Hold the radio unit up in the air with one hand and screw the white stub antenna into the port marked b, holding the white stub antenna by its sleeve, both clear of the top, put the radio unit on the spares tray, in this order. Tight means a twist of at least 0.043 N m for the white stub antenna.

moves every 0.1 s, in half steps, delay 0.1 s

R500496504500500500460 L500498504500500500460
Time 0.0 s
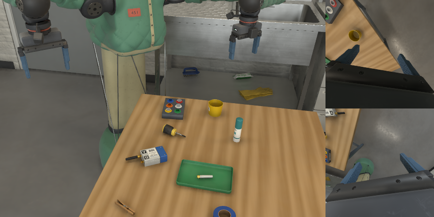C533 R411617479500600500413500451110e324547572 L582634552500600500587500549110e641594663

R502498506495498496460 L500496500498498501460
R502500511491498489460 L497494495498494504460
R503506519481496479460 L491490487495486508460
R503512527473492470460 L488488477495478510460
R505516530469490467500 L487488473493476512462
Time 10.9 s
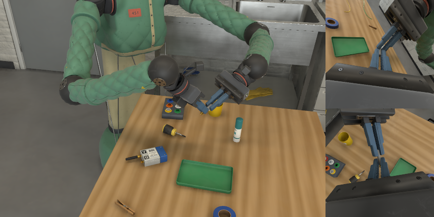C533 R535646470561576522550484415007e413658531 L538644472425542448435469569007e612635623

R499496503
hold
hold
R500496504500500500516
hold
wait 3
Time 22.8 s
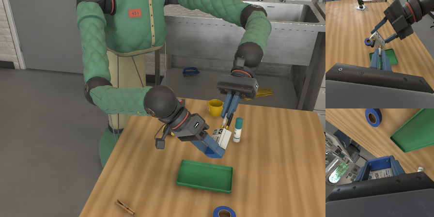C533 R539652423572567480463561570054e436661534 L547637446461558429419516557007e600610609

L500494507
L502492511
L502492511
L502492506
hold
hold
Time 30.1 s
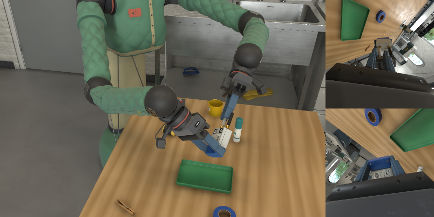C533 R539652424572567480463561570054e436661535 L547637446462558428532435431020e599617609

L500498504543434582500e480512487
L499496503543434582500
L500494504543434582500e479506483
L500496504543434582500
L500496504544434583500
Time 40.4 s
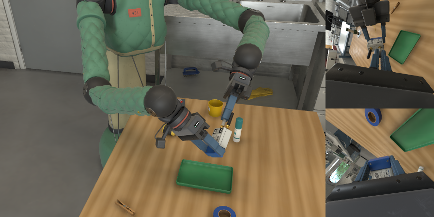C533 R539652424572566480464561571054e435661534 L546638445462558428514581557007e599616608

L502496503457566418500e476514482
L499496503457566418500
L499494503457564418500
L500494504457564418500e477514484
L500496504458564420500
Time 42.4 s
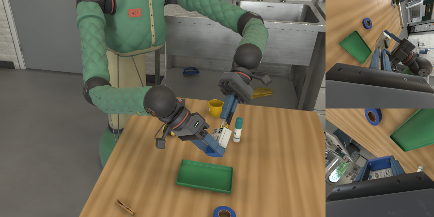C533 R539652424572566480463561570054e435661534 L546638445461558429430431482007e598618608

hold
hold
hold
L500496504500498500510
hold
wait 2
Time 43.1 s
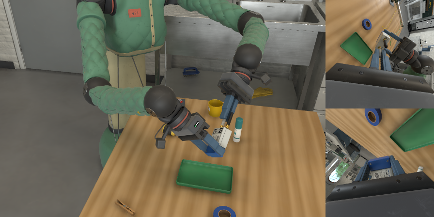C533 R539652424572566480463561570054e435661534 L546638445461558429430431482017e598617608

L502496503501498502500
L501496502514476529500
L499496503531452559500
L499496503540438577500
L500494504543434582500e479508485
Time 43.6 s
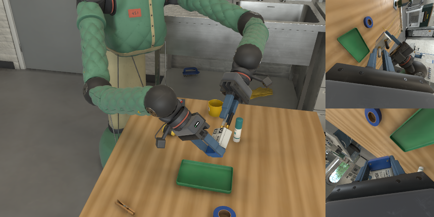C533 R539652424572566480463561570054e435661534 L546638445462558428456420459017e598618608

L500494504544432583500
L500492504542434580500
L500498504543432582500e479512485
L500496504543434582500
L500494504543434582500e480508487
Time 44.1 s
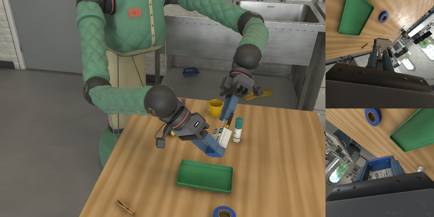C533 R539652424572566480463561570054e435661534 L546638445462558428545444431017e598617608

L499496503544434583500
L499494503543434582500e477504484
L500496504543434582500
L500494504542434580500
L500496504543434582500
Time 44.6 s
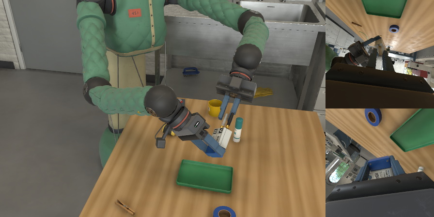C533 R539652424572566480463561570054e435661534 L546638445462558428592520467017e598616608

L500496504543434582500e479510485
L500496504543434582500
L500494504543432582500
L500496504543432582500e480510487
L500496504542434580500
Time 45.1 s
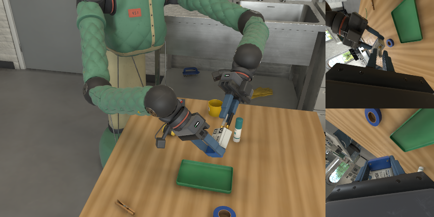C533 R539652424572566480463561570054e435661534 L546638445462559428553577535017e598616608

L500496504542434583500e480508484
L499496503543434584500
L500494504543434582500
L500496504543432582500e480508487
L500494504543432582500
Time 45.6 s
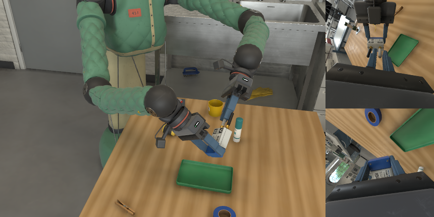C533 R539652424572566480463561570054e435661534 L546638445462558428465562570017e598615608

L500494504543434582483e480506487
L500496504531454559500
L502496503514478529500
hold
L500494504499500498500
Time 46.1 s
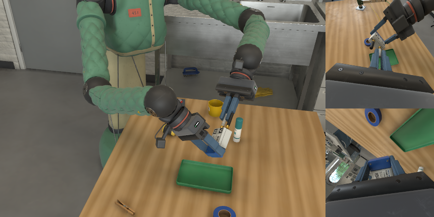C533 R539652424572566480463561570054e435661534 L546638445461558429419516557007e599614608

L499494503486518475500
L499494503471544445500
L500496504459560426500e480516487
L500496504455566419500
L500496504457566418500
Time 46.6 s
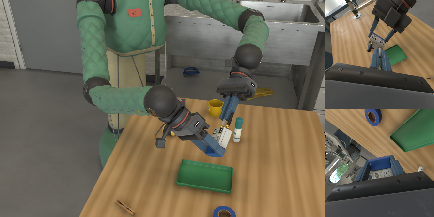C533 R539652424572566480464561570054e435661534 L546638445461558428453554569007e599615608

L500494504457566418500e476514482
L500496504457566418500
L500496504457566418500
L500494504457566418500e477516486
L500496504457564418500
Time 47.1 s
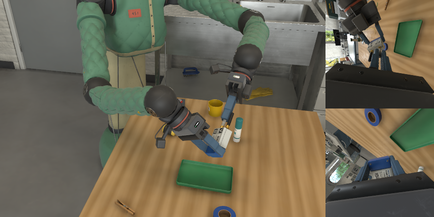C533 R539652424572566480464561571054e435661534 L546638445461558429543580542007e598616608

L500494504457564418500
L500496504457566418500e477512484
L501496502457566418500
L501494502457566418500
L500494504457564418500e479512485
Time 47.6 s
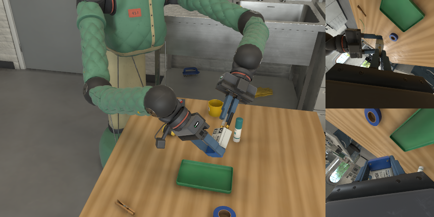C533 R539652424572566480464561571054e435661534 L546638445461558429592531475007e598617608

L500494504457564418500
L500494504457566418500
L500496504457566418500e477508484
L499496503455564419500
L500494504457564418500
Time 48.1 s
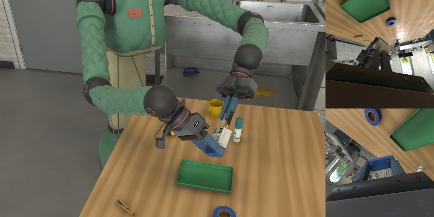C533 R539652424572566480464561571054e435661534 L546638445461558429555453431007e598617608

L500496504457564418500
L500494504457564418500e480510487
L502496503456566417500
L502494503456566417500
L500496504456566417500e479510485
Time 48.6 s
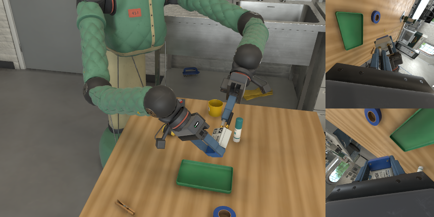C533 R539652424572566480463561570054e435661534 L546638445461558429467419452007e598618608

L500494504466550436500
L500494504482524469500
L500496504495506492500
hold
hold
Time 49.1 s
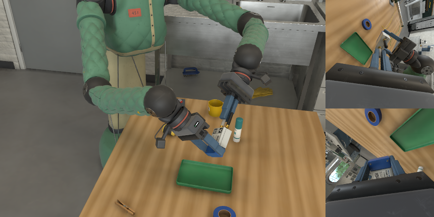C533 R539652424572566480463561570054e435661534 L546638445461558429430431482007e598618608

L500494504499498498510
hold
hold
L502494503500500500500
hold
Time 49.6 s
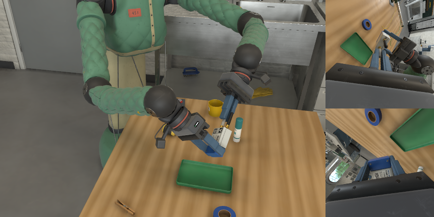C533 R539652424572566480463561570054e435661534 L546638445461559429429432482007e598618608

L500496504
hold
hold
L500494504509486518500
L499496503524460549500
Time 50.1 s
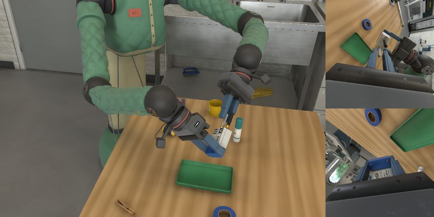C533 R539652424572566480463561570054e435661534 L546638445461559429433429478017e598618608

L499496503537442572500e480508487
L499496503542434580500
L502494503543434582500
L500496504542434580500e477512484
L500496504543434582500
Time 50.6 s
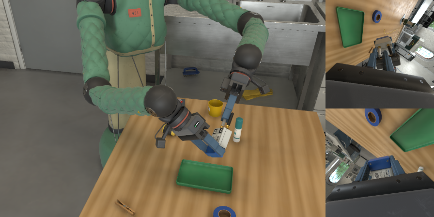C533 R539652424572566480463561570054e435661534 L546638445462558428512426434017e598618608

L500494504543434582500e480506487
L500496504544434583500
L502494503543434582500
L499496503543434582500e476508482
L499496503542434580500
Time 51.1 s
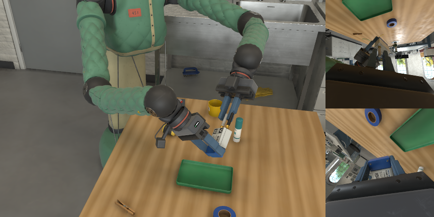C533 R539652424572566480463561570054e435661534 L546638445462558428584490447017e598617608

L500494504542434580500
L499498506544432583500e479510485
L500496504544434583500
L500494504544434583500
L500496504542434580500e480510487
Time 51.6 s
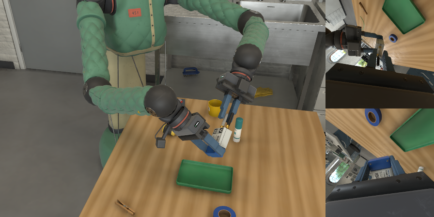C533 R539652424572566480463561570054e435661534 L546638445461558429577563510017e598617608

L500496504543432582500
L500494504543434582500e480508487
L500496504542436580500
L500494504543432582500e480508487
L500496504542434580500
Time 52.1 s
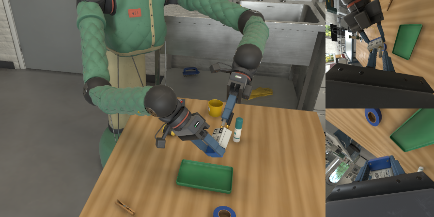C533 R539652424572566480463561570054e435661534 L546638445462559429498577564017e598615608

L500494504542434583500e481506486
L500496504543434582500
L500494504542434580500
L499494503536444567495
L499496503522466541500
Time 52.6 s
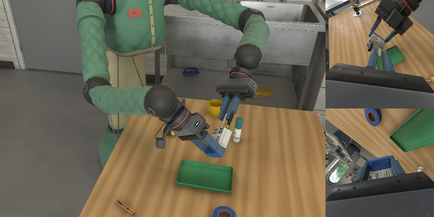C533 R539652424572566480463561570054e435661534 L546638445462559428423523560017e598614608

hold
L500496504499498503497
hold
L500494504500500500497
L500494504
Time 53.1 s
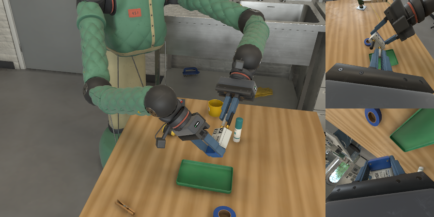C533 R539652424572566480463561570054e435661534 L546638445462558428419515556007e598615608

hold
L500496504491510487500e481506486
L500496504476536456500
L500494504462556430500
L500496504457566418500
